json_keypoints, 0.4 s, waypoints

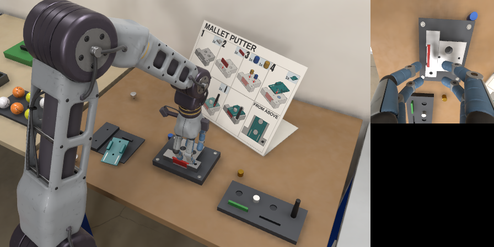R 748 -76 82, -1 0 -100, 100 7 -1, 38, tips 18 -27 146, 18 27 146, -18 27 147, -18 -27 147. Base. Camera 108 -421 842, 65 36 -67, 48 -88 -1
{"arm": {"points": [748.7, -76.0, 201.7, 718.7, -78.2, 82.0, 776.4, -73.9, 81.4], "thumb": [18.4, -27.4, 146.4], "index": [18.4, 26.5, 146.4], "middle": [-18.4, 26.8, 146.5], "ring": [-18.4, -26.5, 146.8]}, "base": [0.0, 0.0, 0.000]}

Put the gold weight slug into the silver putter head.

{"arm": {"points": [807.3, -227.9, 187.8, 781.6, -242.9, 67.8, 834.0, -213.6, 67.9], "thumb": [18.4, -28.3, 146.3], "index": [18.4, 28.1, 146.3], "middle": [-18.4, 27.9, 146.5], "ring": [-18.4, -28.4, 146.7]}, "base": [-0.1, -0.1, 0.000]}
